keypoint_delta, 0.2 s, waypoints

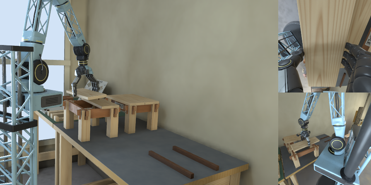R -343 271 1750, 10 99 4, 80 -11 58, 122, tips 0 -76 176, 30 69 178, 0 69 178, -30 69 178. Base. Camera 565, 1 15 99, 100 -5 0

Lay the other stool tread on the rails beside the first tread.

R469533510512502521495498494t500528502i500485501m500485501r500484501 B500500500
